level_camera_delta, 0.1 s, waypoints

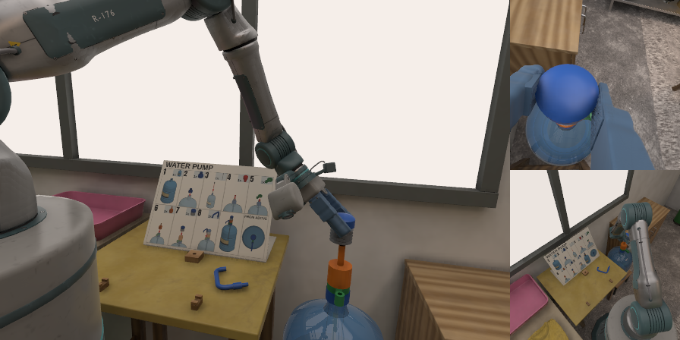R 213 275 662, 65 70 -30, -42 0 -91, 58. Base. Camera 465, 1 21 98, 100 -3 0

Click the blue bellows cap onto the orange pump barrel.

R504502502500500500491 B500500500
